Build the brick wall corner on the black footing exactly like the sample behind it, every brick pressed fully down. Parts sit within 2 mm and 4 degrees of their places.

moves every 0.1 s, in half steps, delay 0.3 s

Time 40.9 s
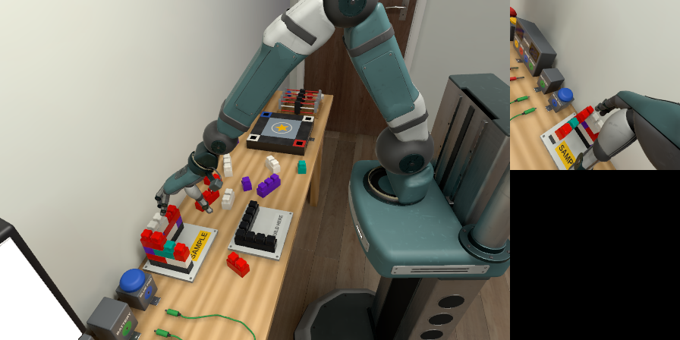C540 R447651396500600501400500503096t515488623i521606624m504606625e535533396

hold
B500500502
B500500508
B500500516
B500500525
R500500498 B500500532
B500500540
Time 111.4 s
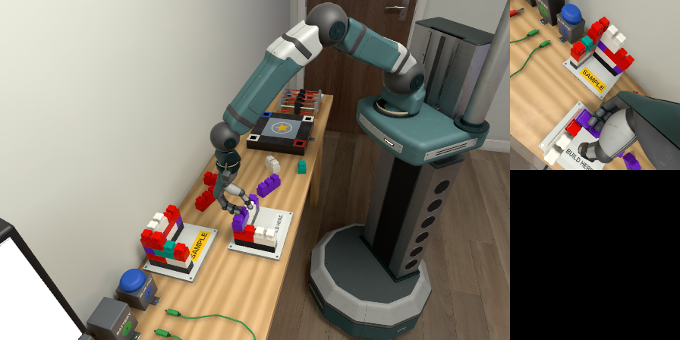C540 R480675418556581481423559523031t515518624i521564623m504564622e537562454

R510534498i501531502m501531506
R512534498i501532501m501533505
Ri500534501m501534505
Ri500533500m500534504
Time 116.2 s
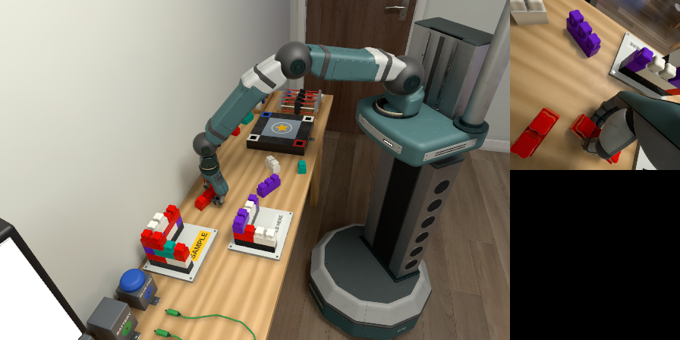C540 R448703466450580534566560454026t515528623i521568625m504569625e520588470

hold
R500496500
R500468500
R502434500500500504500t501517496m501493499
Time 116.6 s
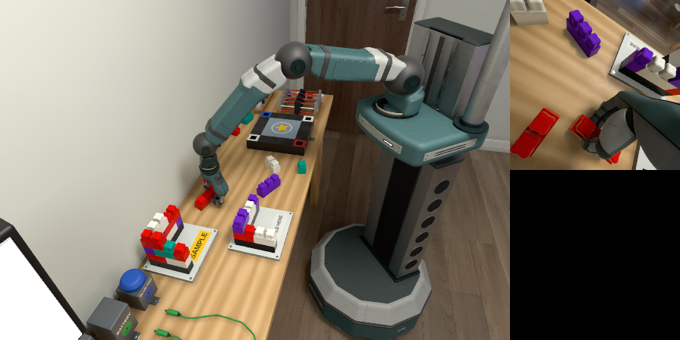C540 R448703466450580534566560454025t515528623i521567625m504568625e520588470

R510400496496498518500
R522384490494496528500
R546388477495490532500
R571412461494486526500
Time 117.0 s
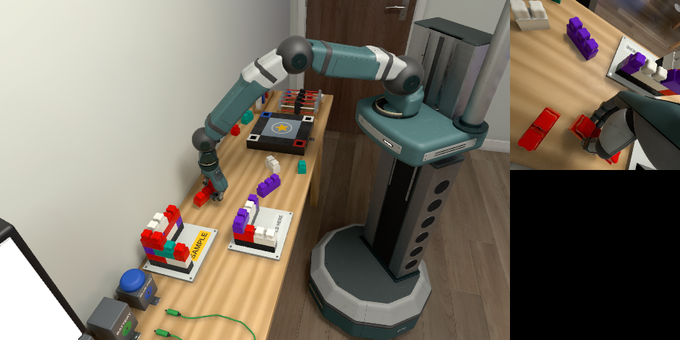C540 R448694466448579534564562454024t515528624i521567625m504567625e525575470

R593450446500482506500
R607482436506478484500
R611498430509476470500
R607502432511476466500
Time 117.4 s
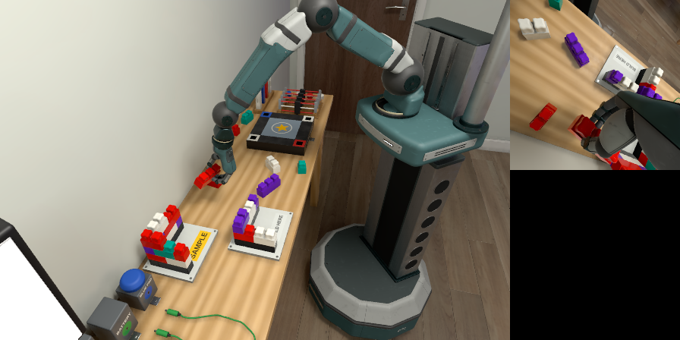C540 R459672460431567526554572457024t515528624i521567625m504567626e541552469

R589508446510480474500i499488496m500493496
R563514461506484486500
R534514479504490492500
hold
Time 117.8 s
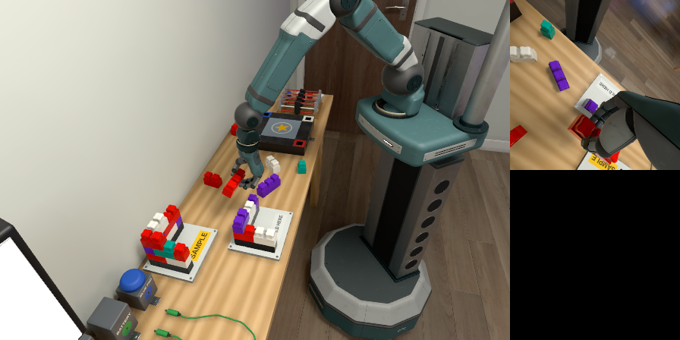C540 R480671447439577520571564470024t515528624i521567625m504567626e547548463

hold
R500500502
R500502500
R500520500
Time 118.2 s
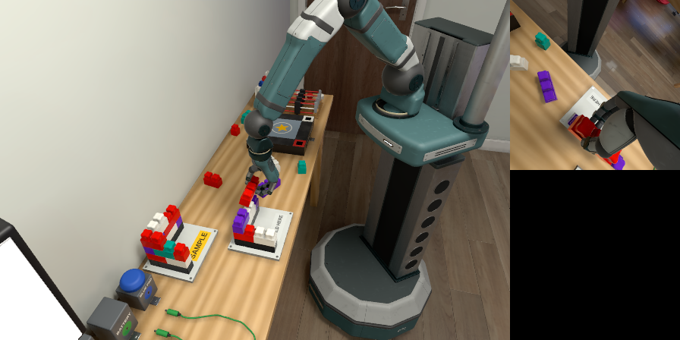C540 R488673442443580517577560477024t515528624i521566625m504566624e548547459

R502536500500500498500
R500534498
R500526498
R500524498
